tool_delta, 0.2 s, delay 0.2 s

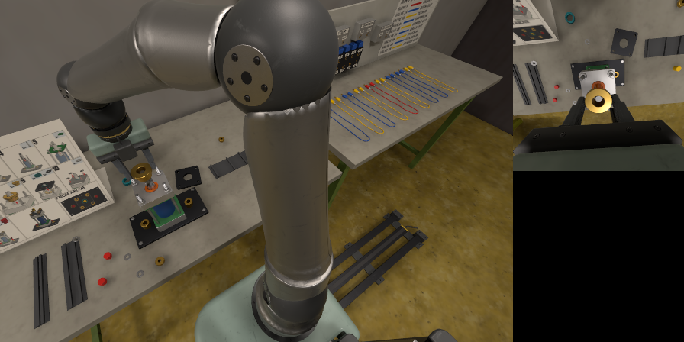R -288 429 350, 0 100 0, 84 0 54, 49. Base. Camera 678, 0 78 63, 100 0 0

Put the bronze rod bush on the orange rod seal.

R500500532500500500490 B500500500
